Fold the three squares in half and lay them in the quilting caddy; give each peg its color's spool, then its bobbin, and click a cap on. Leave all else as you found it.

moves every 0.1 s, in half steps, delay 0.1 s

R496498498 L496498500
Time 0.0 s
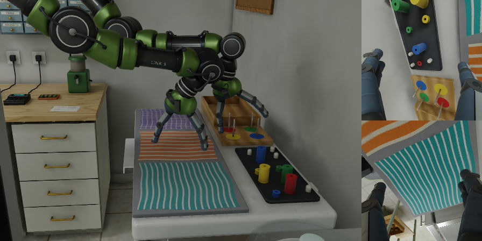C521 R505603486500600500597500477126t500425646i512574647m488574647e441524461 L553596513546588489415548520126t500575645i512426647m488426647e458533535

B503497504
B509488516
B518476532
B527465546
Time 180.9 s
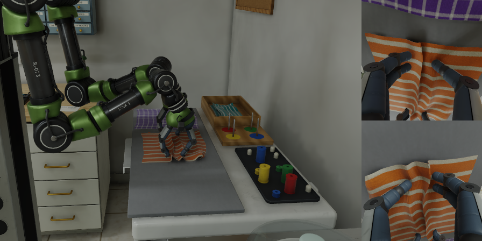C521 R502623512488599498402487488033t500475645i512525646m488525646e416595482 L497623557488599499598512512032t500525645i512476646m488476646e409594583

R492482500t500499502i500498501m500499501 L494484500t500500501i500501501m500501501
R488488499500500506500t500499502i500499501m500499501 L490490499500500506500t500502502i500499501m500499501
R486494499499500512500t500507499i500493499m500493499 L490494499499500510500t500509505i500494503m500494503
R490502499t500521491i500484494m500484494 L492502500499500510500
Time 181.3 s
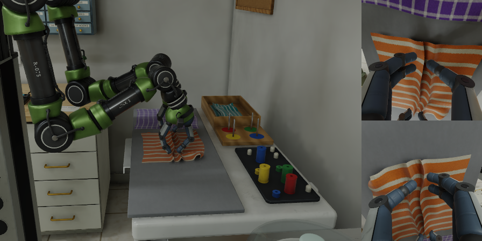C521 R500620512486599498402486488018t500483644i512517645m488518645e416595482 L496620557486599498598514512018t500518644i512483645m488483645e410594583

R494510500t500499501i500500501m500500501 L496508500
R496514500t500487505i500509503m500508503 L496514500
R496516500 L496516500
R496514500i500507502m500506502 L496514500
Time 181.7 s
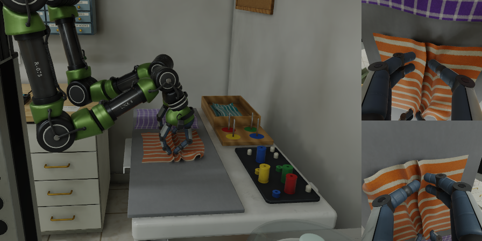C521 R500622512482598498402482488012t500485644i512514645m488515645e417595482 L495622557483598498598518512022t500520645i512481646m488481646e411594582

R496512500 L498512500
R498508500500500494500 L498508500500500494500
R496506500501500488500 L498506500501500488500
R494508500501500484500 L496506500501500484500
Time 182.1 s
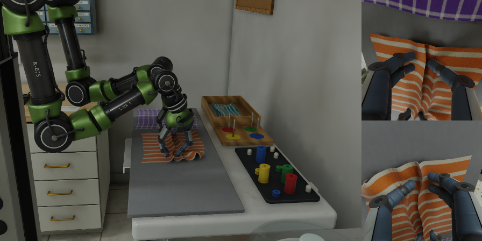C521 R500624512484599498402484488020t500481645i512519647m488519647e416595482 L495624557484599498598516512021t500519645i512481646m488481646e410594583

R494508500503500484500t500498501 L494506500503500484500t500502501
R494508500503500486500 L494508500503500486500
Rt500497501 L496508500501500490500t500503501
R498506500500500496500 L498506500500500494500
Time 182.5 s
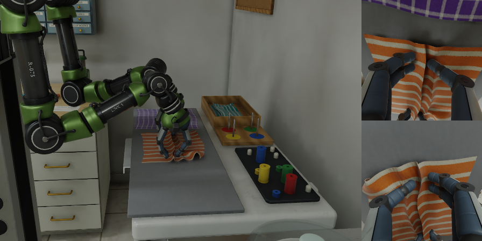C521 R499624512493600499401493488020t500481645i512519647m488519647e411595480 L495624557493600499599507512020t500519645i512481646m488481646e405595584

hold
Rt500496502 Lt500504502
hold
R498506500 Lt500505502
Rt500495502
Rt500501500i500498499m500498499 Lt500499500i500502500m500502500
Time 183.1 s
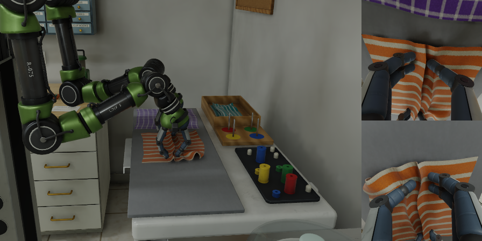C521 R499624512495600499401495488020t500481645i512519647m488519647e409596479 L495624557495600499599505512020t500518645i512481646m488481646e404595585

Rt500506498i500494498m500494498 Lt500490497i500508498m500508498
Rt500513495i500490497m500490497 Lt500498500i500502500m500502500
Rt500516493i500488496m500488496 Lt500491497i500506498m500506498
Rt500511495 Lt500488495i500509497m500509497
Rt500504499i500496499m500496499 Lt500492497i500506498m500506498
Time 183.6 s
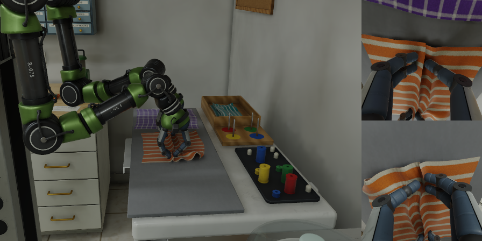C521 R499625512494600499401494488003t500491642i512511644m488511644e409596479 L495625557495600499599505512011t500514644i512485646m488485646e404595584

Rt500500502i500499501m500499501 Lt500509503i500496502m500495502
Rt500503500i500498500m500497500 Lt500507504i500496502m500495502
Ri500497500 Lt500502502i500499501m500499501
Rt500502500i500498500m500498500 Lt500496499i500503499m500504499
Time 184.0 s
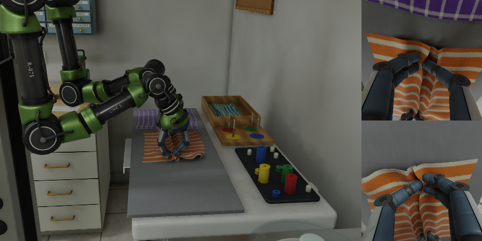C521 R499625512494600499401494488000t500492642i512509644m488509644e409596479 L495625557495600499599505512006t500511643i512488645m488487645e404595585

Lt500494498i500506498m500507498
Rt500506497i500495498m500495498 Lt500487494i500511496m500511496
Rt500510496i500492497m500492497 Lt500484491i500513494m500514494
Rt500517491i500486494m500485494 Lt500479488i500518492m500517492
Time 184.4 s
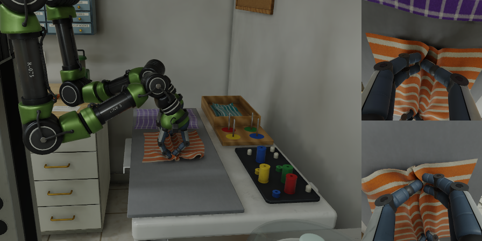C521 R499625512494600499401494488000t500492643i512509645m488509645e409596479 L495625557495600499599505512000t500507642i512491644m488492644e404595585

Rt500522487i500482491m500481491 Lt500479487i500518491m500518491
Rt500524484i500480490m500479489 Lt500478486i500519490m500519490
Rt500525484m500478489 Li500519490m500520490
Ri500480490
Lt500478486
Li500519490
hold
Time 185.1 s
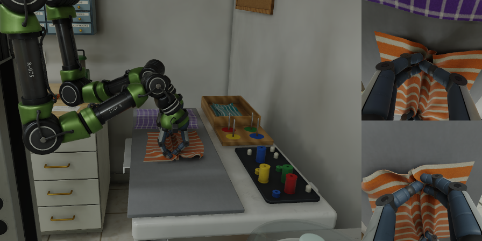C521 R499625512494600499401494488000t500494642i512506644m488509645e409596479 L495625557495600499599505512000t500504641i512494643m488494644e404595585

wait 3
R500498502 L498496500
R500492500 L498490500
R502482500 L500480502
R502474500m500477488 L500474502
R502466500 L500468502
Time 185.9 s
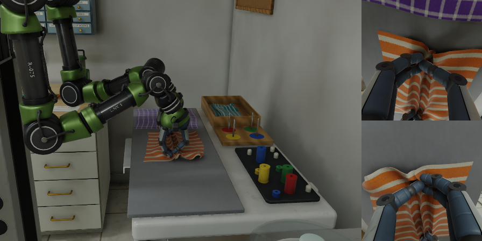C521 R499623512494600499401494488000t500496641i512505644m488506644e410596480 L495623557495600499599505512000t500504641i512494643m488494644e404595584

R502464500 L500464502
R500462498 L500462502
R500464498 L500464502
R500474500 L498474500
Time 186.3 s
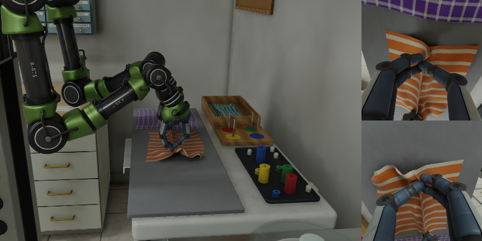C521 R500618512494600499401494488000t500496641i512505644m488506644e412595480 L495617557495600499599505512000t500504641i512494643m488494644e406595584

R500486500 L498486500
hold
hold
hold
R498490500 L498492500
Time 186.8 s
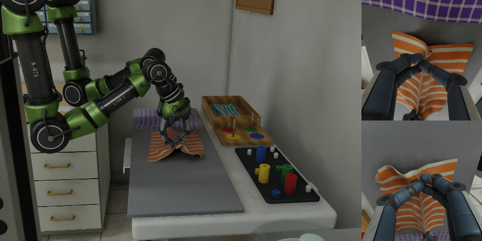C521 R500615512494600499401494488000t500496641i512505644m488506644e414595481 L495615557495600499599505512000t500504641i512494643m488494644e407595583

R498482500500500498500 L498482500
R500470500 L500470500
R500464502 L500462502500500498500
R500456502500500498500 L500456502
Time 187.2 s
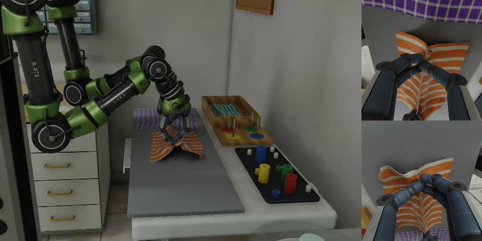C521 R500612512495600499401495488000t500496641i512505644m488506644e414595481 L495612557495600499599505512000t500504641i512494643m488494644e408594583

R502452504500500496500 L502452504500500498500
R504446504 L504448506500500498500
R508444506500500496500 L508444508500500496500
R510442509500500496500 L510444509
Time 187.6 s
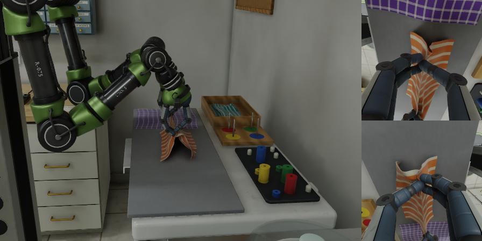C521 R501604513496600499401496488000t500496641i512505644m488506644e418595483 L496604558496600499599504512000t500504641i512494643m488494644e411594582

R511444511 L511444511502500496500
R513444511500500496500 L511444511
R515446511 L511446513
R515450511500500496500 L513450513500500498500
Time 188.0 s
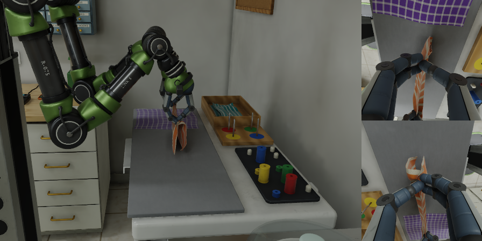C521 R503595514499600500401499488000t500496641i512505644m488506644e424594486 L498595559498600500599502512000t500504641i512494643m488494644e417592580

R513454511 L511456513500500498500
R510462509 L509462511
R506468506 L506468506500500498500
L502480504
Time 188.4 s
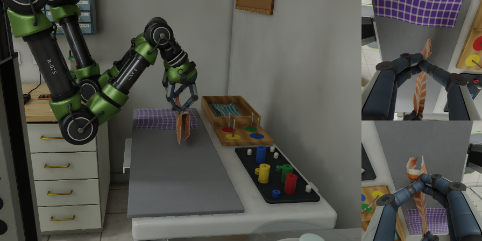C521 R506587516500600500401500488000t500496641i512505644m488506644e432592489 L501587561499600500599501512000t500504641i512494643m488494644e424590579

R500490502
hold
L498498500
hold
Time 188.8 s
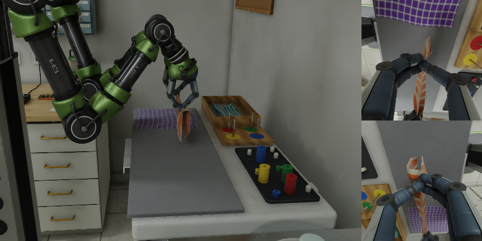C521 R506586516500600500401500488000t500496641i512505644m488506644e433591490 L501586562500600500599500512000t500504641i512494643m488494644e424590578

hold
hold
hold
hold
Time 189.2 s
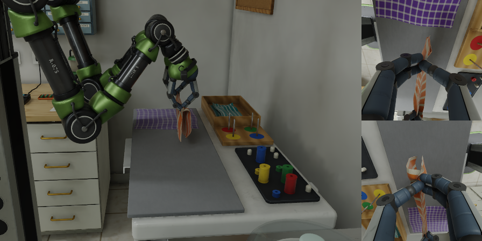C521 R506586516500600500401500488000t500496641i512505644m488506644e433591490 L501586562500600500599500512000t500504641i512494643m488494644e424590578

hold
R498498500500500498500
hold
hold
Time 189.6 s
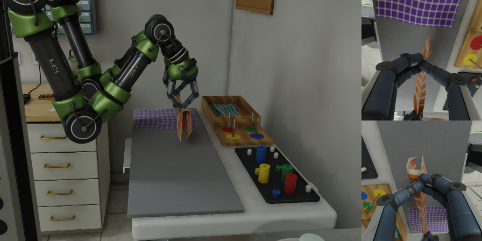C521 R506586516500600500401500488000t500496641i512505644m488506644e433591490 L501586562500600500599500512000t500504641i512494643m488494644e424590578

hold
hold
B500506500
B500520499
B500536499
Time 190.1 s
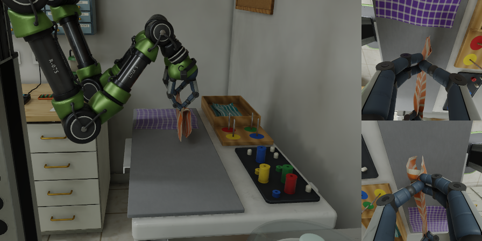C521 R506586517501600500401501488000t500496641i512505644m488506644e433591490 L501586562500600500599500512000t500504641i512494643m488494644e424590579

B500548499
B501555499
B501556499
B500551499
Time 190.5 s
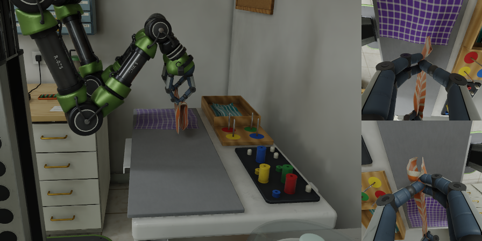C521 R504586535501600500401501488000t500496641i512505644m488506644e431591509 L499586580500600500599500512000t500504641i512494643m488494644e422590597

B500540499
B500526499
hold
B500501500
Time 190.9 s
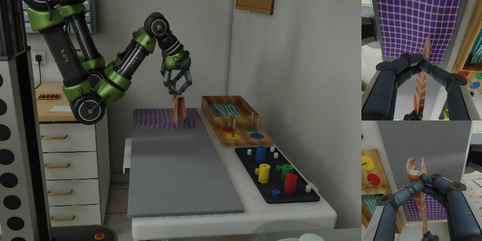C521 R502586554501600499401501488000t500496641i512505644m488506644e428592526 L497586599500600499599500512000t500504641i512494643m488494644e421590615

B500499501
B500502500
B500504500
B500506500
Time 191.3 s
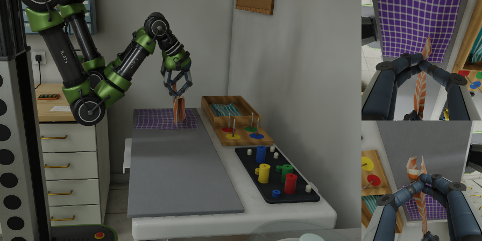C521 R502586552500600500401500489000t500496641i512505644m488506644e428592527 L497586597500600500599500512000t500504641i512494643m488494644e420590615

B500506500
B500506500
R498500496 B500507500
B500508500
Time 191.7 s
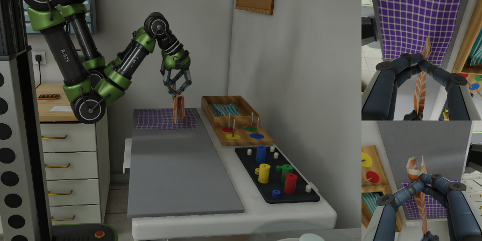C521 R502586556501600500401501488000t500496641i512505644m488506644e428591529 L496586601500600500599500512000t500504641i512494643m488494644e420590618

B500508499
B500508500
B500509500
B500510500
